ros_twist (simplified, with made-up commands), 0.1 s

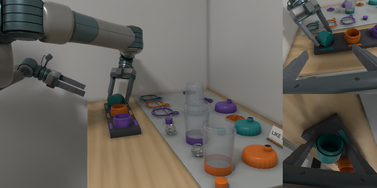R 637 -233 51, -49 9 -86, -19 -98 0, 96. L 528 -104 132, 43 -75 -50, -87 -50 0, 128. Base. Camera -547 -785 427, 91 32 -26, 32 -95 -7

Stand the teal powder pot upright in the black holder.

right_twist: {linear: {x: 0.000, y: 0.000, z: 0.000}, angular: {x: 0.00, y: 0.00, z: 0.00}}
right_gripper: {position: 0.070}
left_twist: {linear: {x: 0.000, y: 0.000, z: 0.000}, angular: {x: 0.00, y: 0.00, z: 0.00}}
left_gripper: {position: 0.128}
cmd_vel: {linear: {x: 0.000, y: 0.000}, angular: {z: 0.00}}
